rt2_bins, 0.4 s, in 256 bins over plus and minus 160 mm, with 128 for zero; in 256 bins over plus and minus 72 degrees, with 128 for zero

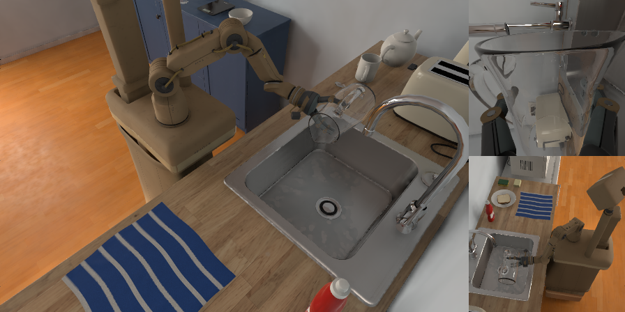R 473 318 145, 98 17 -14, -14 -4 -99, 95, tips 0 -52 123, 10 56 123, -10 59 122. Camera 742 -354 724, -49 45 -75, 69 72 -1

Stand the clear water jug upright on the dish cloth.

0 124 99 156 67 121 131 60 128 128 128 128 128 128 128 128 128
